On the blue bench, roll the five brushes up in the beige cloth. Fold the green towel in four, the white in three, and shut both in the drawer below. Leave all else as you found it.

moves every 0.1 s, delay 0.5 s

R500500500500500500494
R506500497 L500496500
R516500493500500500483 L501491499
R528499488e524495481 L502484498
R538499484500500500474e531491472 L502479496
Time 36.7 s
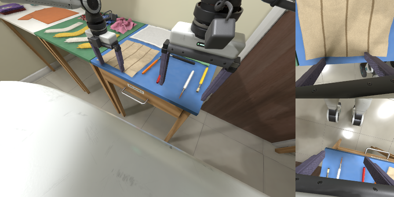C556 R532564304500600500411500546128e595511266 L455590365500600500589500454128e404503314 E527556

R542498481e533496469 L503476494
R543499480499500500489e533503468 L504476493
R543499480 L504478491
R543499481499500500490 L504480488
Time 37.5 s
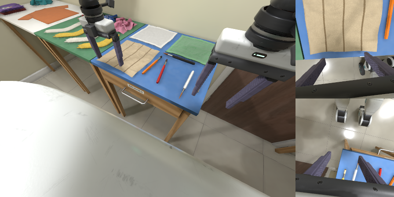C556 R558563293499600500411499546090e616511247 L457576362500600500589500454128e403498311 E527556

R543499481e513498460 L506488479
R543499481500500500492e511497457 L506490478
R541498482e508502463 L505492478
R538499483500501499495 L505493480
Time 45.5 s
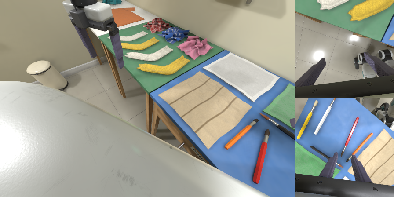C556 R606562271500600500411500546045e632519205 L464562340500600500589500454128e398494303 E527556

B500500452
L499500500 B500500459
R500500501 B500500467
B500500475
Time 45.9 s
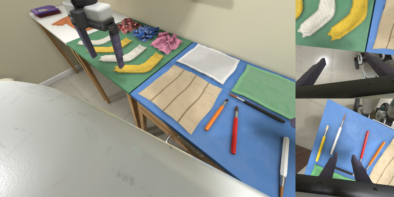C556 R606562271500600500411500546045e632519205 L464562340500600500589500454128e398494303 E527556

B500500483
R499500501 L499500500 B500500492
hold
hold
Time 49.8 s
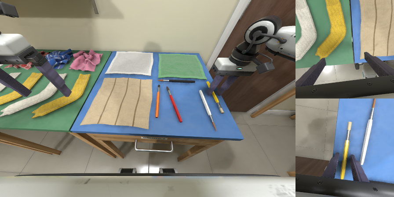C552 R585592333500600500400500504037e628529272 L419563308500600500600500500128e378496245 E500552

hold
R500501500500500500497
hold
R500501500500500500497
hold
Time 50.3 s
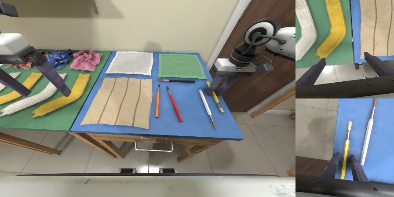C552 R585592333500600500400500504034e628529272 L419563308500600500600500500128e378495245 E500552

R500501500500500500497
hold
R500501500500500500497
hold
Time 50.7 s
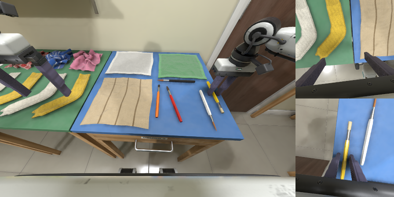C552 R585592333500600500400500504028e628529272 L419563308500600500600500500128e378495245 E500552

R500501500500500500497
hold
R500501500500500500497
hold
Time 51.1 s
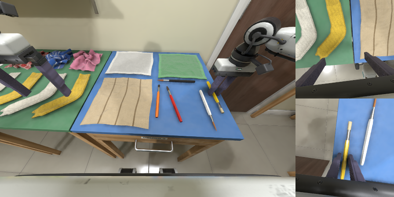C552 R585592333500600500400500504022e629529272 L419563308500600500600500500128e378495245 E500552

R500501500500500500497
hold
R500501500500500500497
hold
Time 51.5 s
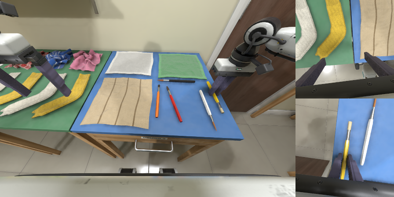C552 R585592333500600500400500504016e629529272 L419563308500600500600500500128e378495245 E500552

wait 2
R498490499
R493479499499500500500
R479474499
R467476499
R458481498
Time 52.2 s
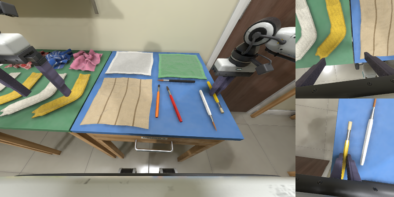C552 R585592333500600500400500504013e628529272 L419563308500600500600500500128e378495245 E500552

R455487498
R453491498
R453494498
R453495498e472491522
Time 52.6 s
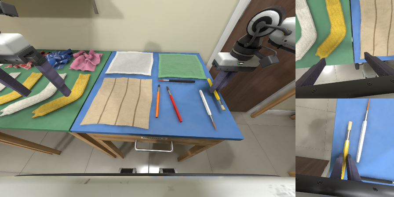C552 R578584332500600500400500504013e625526276 L419563308500600500600500500128e378495245 E500552

R452496498
R452497498
R452498499
R453500499
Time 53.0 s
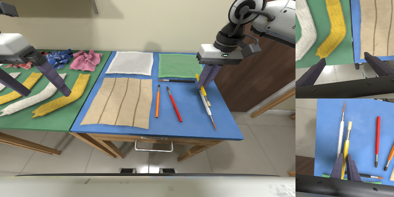C552 R559578331500600499400500504013e615523286 L419563308500600500600500500128e378495245 E500552

R453501498500501500500
R452501498
R452502498
R453503498501500501500
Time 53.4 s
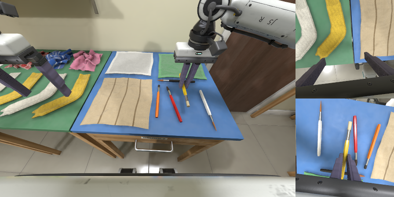C552 R538577331500600499400500504013e600520295 L419563308500600500600500500128e378495245 E500552

R453504498
R453505498
R453507498500501500500
R453509498
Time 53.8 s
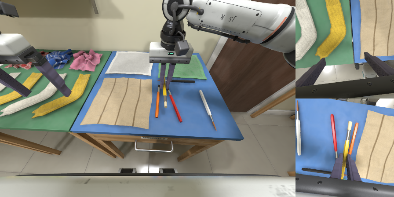C552 R517577330501600499400501505013e583519302 L419563308500600500600500500128e378495245 E500552

R455512498501501501500
R462517498
R472521499
R484522500
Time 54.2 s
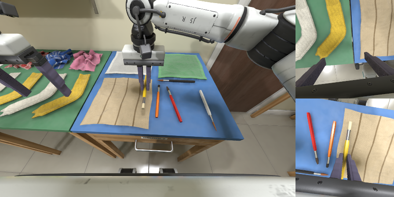C552 R496579329501600499400501506013e564520304 L419563308500600500600500500128e378495245 E500552

R494519500
R499510500
hold
hold
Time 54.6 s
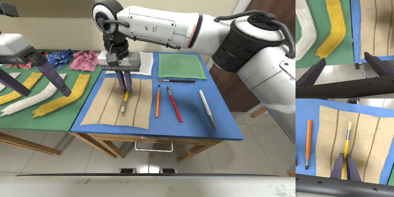C552 R479585328501600499400501507013e548523303 L419563308500600500600500500128e378495245 E500552

hold
R500500501500500500516
hold
hold
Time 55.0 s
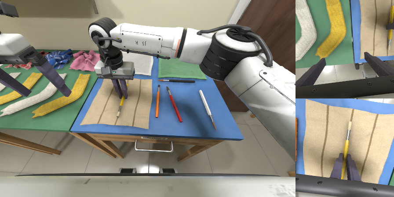C552 R476592328500600500400500507013e546526303 L419563308500600500600500500128e378496245 E500552

hold
hold
hold
hold
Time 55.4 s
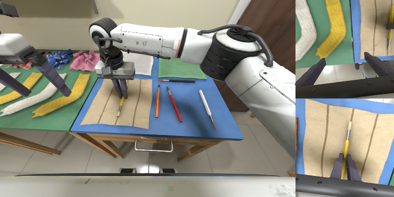C552 R476592328500600500400500507013e546526303 L419563308500600500600500500128e378496245 E500552

hold
R501489500
R502479500500501500500
R506478501500507500500
R510482503500513500500
R515485505500516500500
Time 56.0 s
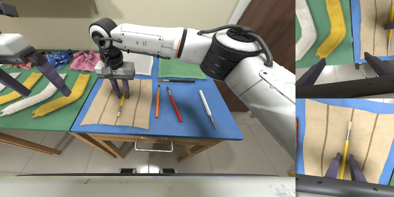C552 R476592328500600500400500507029e546526303 L419563308500600500600500500128e378496245 E500552

R520487507500518500500e516489502
R524489510500518500500
R528491512500518500500
R531492513499518500500
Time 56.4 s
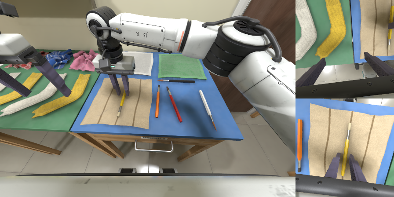C552 R478584328500600500401500514029e549522303 L419563308500600500600500500128e378496245 E500552

R533493514499518500500
R533495514500518499500
R533496514500517499500
R533497514500517500500
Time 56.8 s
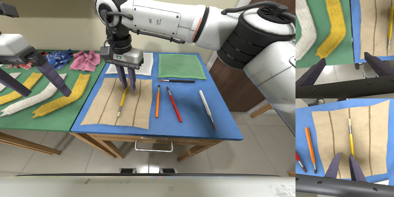C552 R487579332500600500408500539029e558518304 L419563308500600500600500500128e378496245 E500552

R532499513500518500500
R531500512500518499500
R530500512500518499500
R531502513500518500500
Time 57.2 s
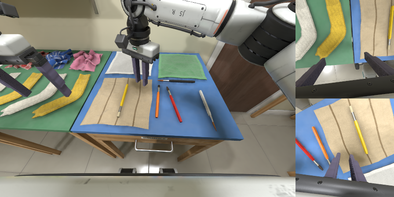C552 R501576338500600500422500563029e568517304 L419563308500600500600500500128e378496245 E500552

R533504513500517500500
R533505512500517500500
R533506512500518500500
R532507512500518499500
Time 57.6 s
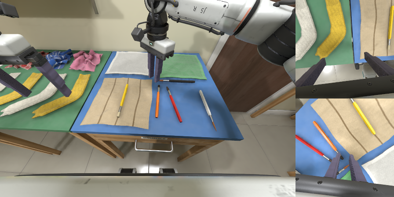C552 R515576344500600500442500581029e578517302 L419563308500600500600500500128e378496245 E500552

R530509511500518499500
R527510509500518500500
R525512508500517500500
R521518506501514500500
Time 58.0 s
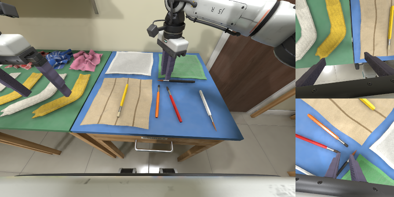C552 R529577349500600500466500594029e587519301 L419563308500600500600500500128e378496245 E500552

R515524504501510499500
R508524502500505500500
R502519500500501500500
R500511499
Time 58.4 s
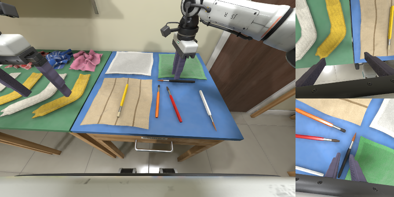C552 R542581354500600499493501600029e593521299 L419563308500600500600500500128e378496245 E500552

hold
hold
hold
R500500500500500500497
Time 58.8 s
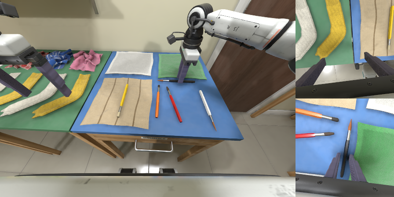C552 R547591355500600500505500600029e596525298 L419563308500600500600500500128e378496245 E500552

hold
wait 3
R500500500500500500497
hold
R500500500500500500497
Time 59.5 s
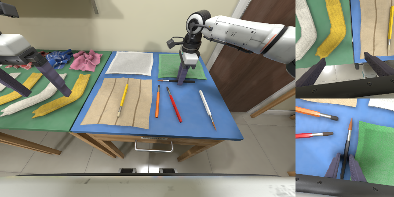C552 R547592355500600500505500600029e596526298 L419563308500600500600500500128e378496245 E500552

hold
R500500500500500500497
hold
R500500500500500500497
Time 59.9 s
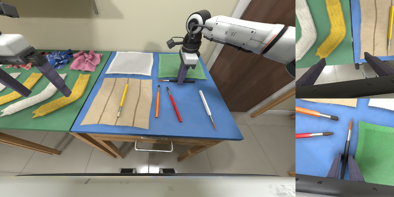C552 R547592355500600500505500600023e596526298 L419563308500600500600500500128e378496245 E500552

hold
R500500500500500500497
hold
R500500500500500500497
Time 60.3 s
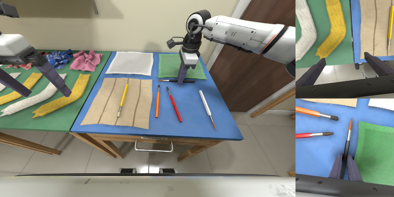C552 R547592355500600500505500600017e596526298 L419563308500600500600500500128e378496245 E500552

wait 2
R499490500
R498480500500499500500
R495477498500495500500
R492481496500489500500
R487485495500485500500e494491501
R483489494500484500500e491490502
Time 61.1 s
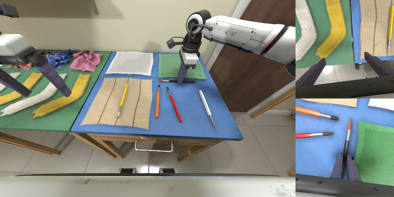C552 R547592355500600500505500600013e596525298 L419563308500600500600500500128e378496245 E500552

R479492492499484500500e489494503
R476493491499483500500
R473494490500483500500
R471495490500484500500
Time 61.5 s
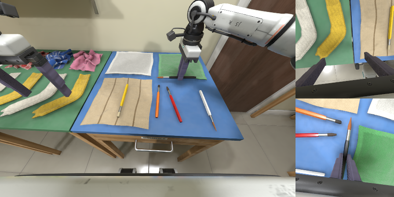C552 R545583354500600500494500600013e594521298 L419563308500600500600500500128e378496245 E500552

R471496489500484501500
R470497489500483501500
R471497489500483500500
R472498489500484500500
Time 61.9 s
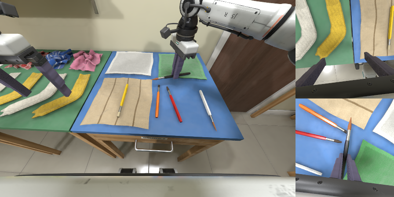C552 R535579350500600500469500595013e589519300 L419563308500600500600500500128e378496245 E500552

R474499490500484500500
R475500490500483500500
R475501490500483501500
R474501489500484501500
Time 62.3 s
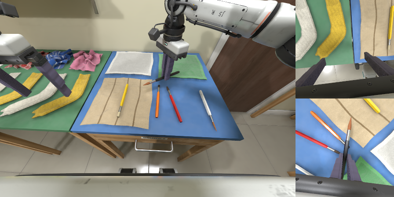C552 R522578346500600500446500584013e581518302 L419563308500600500600500500128e378496245 E500552

R474502489500484500500
R473502489500483500500
R474503489500483500500
R475504489500484500500
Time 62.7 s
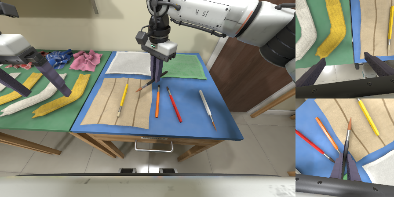C552 R511577341500600500427500568013e574518303 L419563308500600500600500500128e378496245 E500552

R476504490500484500500
R478505491500484501500
R480506492500483501500
R483509493500484500500
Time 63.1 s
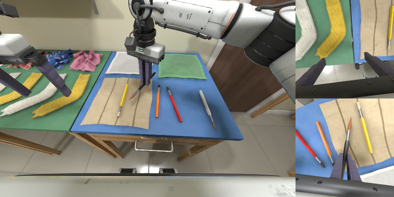C552 R499578336500600500412500547013e565519304 L419563308500600500600500500128e378496245 E500552

R486515495500487500500
R489522497500491500500
R494523498
R498519499
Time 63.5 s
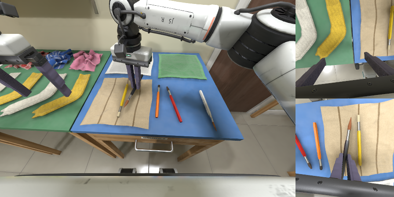C552 R489580332500600500403500524013e558520304 L419563308500600500600500500128e378496245 E500552

R500510500
R501503500
hold
hold
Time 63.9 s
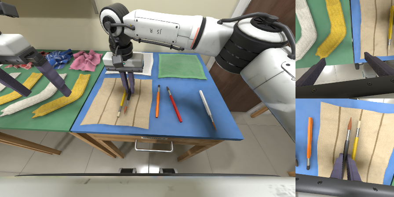C552 R483588330500600500400500507013e554524304 L419563308500600500600500500128e378496245 E500552

R500500500500500500507
hold
hold
hold
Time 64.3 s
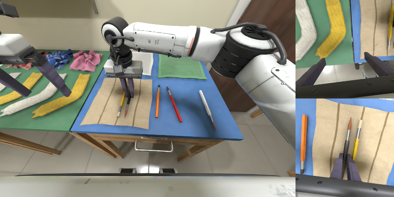C552 R483592330500600500400500507013e554526304 L419563308500600500600500500128e378496245 E500552

hold
hold
R500488500500499500500
R503477500500499500505
R518475498
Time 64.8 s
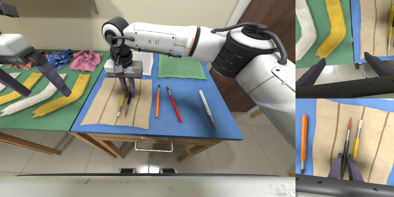C552 R483592330500600500400500507020e554526304 L419563308500600500600500500128e378496245 E500552

R533479496500499500508
R543484494
R546489493
R547494493
R548496493499499500505
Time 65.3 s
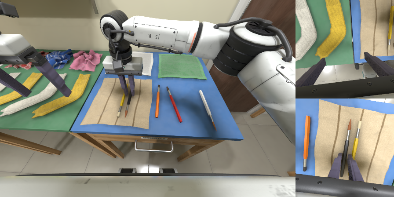C552 R485585330500600500400500506021e557522304 L419563308500600500600500500128e378496245 E500552

R548497493e544498489
R548498493e543498486
R548499494500499499500
R548500494
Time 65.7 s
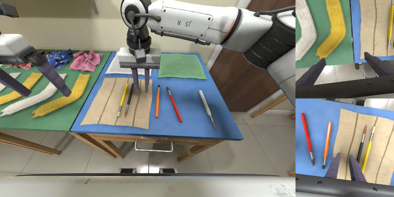C552 R503579327499600501400499505028e577520303 L419563308500600500600500500128e378496245 E500552

R548502494
R548503493
R548504493
R547505493
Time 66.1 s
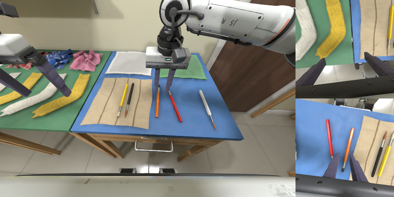C552 R524578324499600500400499504033e597520297 L419563308500600500600500500128e378496245 E500552

R547507494
R545511494e528506470
R536518494
R524523496
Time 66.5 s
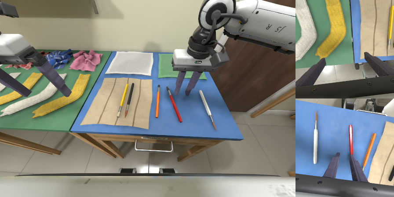C552 R545579321499600501400499504033e614523286 L419563308500600500600500500128e378496245 E500552

R512524498
R504520499
R500511500
R500503500500499500500
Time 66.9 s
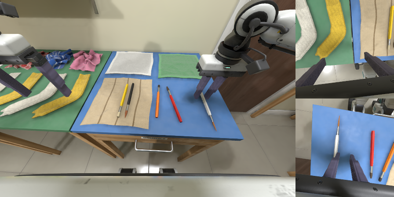C552 R565583319499600501400499504033e627526274 L419563308500600500600500500128e378496245 E500552

R500500500
hold
R500500500500501500497
hold
